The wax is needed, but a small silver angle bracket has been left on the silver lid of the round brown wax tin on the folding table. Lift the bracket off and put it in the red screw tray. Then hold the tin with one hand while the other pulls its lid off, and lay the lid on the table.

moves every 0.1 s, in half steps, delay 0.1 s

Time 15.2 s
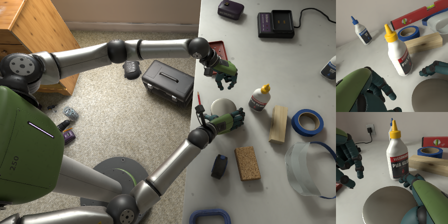C564 R536719350501571571600493506096t516464607i522630607m504630610r487630606l468625583e452675255 L542702372504597476400503494006t515468624i515438626m506456574r490460566l478461559e434673401

Rt495519511i503509492m500492506r500499503
Rt492528510i501506496m500491506r500501501
Rt494542507i500504497m500489506r500503499
Rt499543505i500503497m500489505r500505498
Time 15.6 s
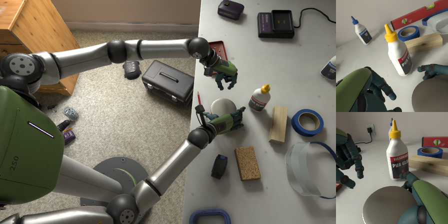C564 R536719350500571571600493506096t515486622i527640600m504621619r485627611l461625583e452675255 L542702372504597476400503494006t515468624i515438626m506456574r490460566l478461559e434673401

Rt501539500m500489504
Rt508534498i500502498m501485505r500504498
hold
Rt505524498m502480506
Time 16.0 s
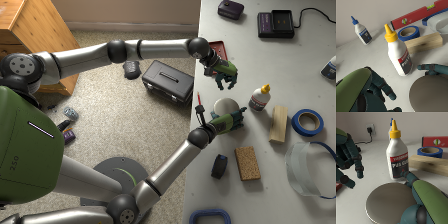C564 R536719350500571571600493506096t513517626i527643597m503624619r485632609l461625583e452675255 L542702372504597476400503494006t515468624i515438626m506456574r490460566l478461559e434673401

Rt503521498m502478506
hold
Rt501521499m502478507
hold
R500496500
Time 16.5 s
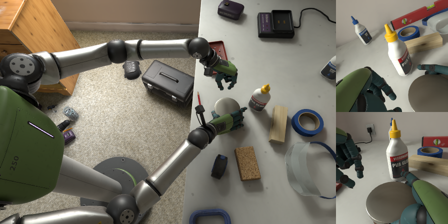C564 R536719350500571571600493506096t515519626i527644597m503625619r485633608l461625583e452675255 L542702372504597476400503494006t515468624i515438626m506456574r490460566l478461559e434673401

hold
hold
R500498500
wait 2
Lt500502501i500496500m500500501
Lt499518503i499478501m499498508r500501505l500501502
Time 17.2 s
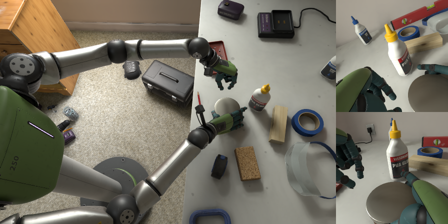C564 R536719350500571571600493506096t515519627i527644597m502626619r485633608l461625583e452675255 L542702372504597476400503494006t515468624i515438626m506456574r490460566l478461559e434673401

Lt499542498i500455494m498475534r498491529l501502514
Lt500557487i504447487m496436539r496456547l497481540
Lt500550481i503454481m498420523r494419535l492438539
Lt499530483i503474486m500440502r498420509l488416511
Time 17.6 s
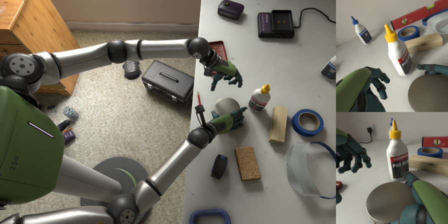C564 R536719350500571571600493506096t515519627i527644597m502626619r485633608l461625583e452675255 L542702372504597476400503494096t515516621i517389619m503417615r486438607l478456589e434673401

Lt500512490i503488491r501454494l493436488
Lt500504495i503496497m501489495r503481491l499472483
Lr502493496l502493492
L500506494t500494506i501506506m500504505r501503503l503504504
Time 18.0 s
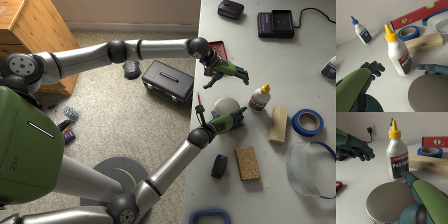C564 R536719350500571571600493506096t515519627i527644597m502626619r485633608l461625583e452675255 L542702372504597476400503494096t515536607i521370607m504372609r487372607l470381590e434673401

R500500500500500497500 L501516483t500488510i500512510m500511510r500511509
R500500500499500496500e503494495 L502526472m500511509
R500502500499500496500e508492493 L502532466t501497503i500502501m500501500r500505504l500501501
R502500499499500496500e506492495 L502532466t501497501i500502500m500500498r500502501
